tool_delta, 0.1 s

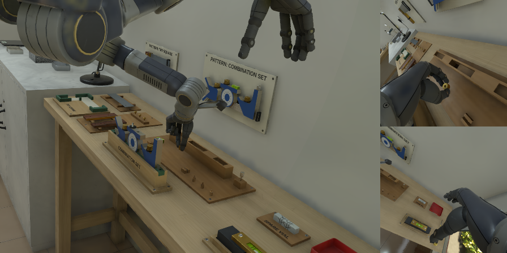R 152 93 679, 0 100 0, 83 0 56, 96, tips 15 -12 123, 21 106 124, 4 106 125, -13 107 122, -28 104 102. L 31 480 1125, 1 100 0, 18 0 -98, 11, tips 15 -34 124, 24 -61 125, 7 -60 125, -10 -41 61, -21 -40 55. Base. Camera 534, 4 34 94, 99 -12 0

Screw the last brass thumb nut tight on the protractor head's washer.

R501500500 L459500467500500514489t500495499i499501499m500501499r500499498l500500499 B500500500
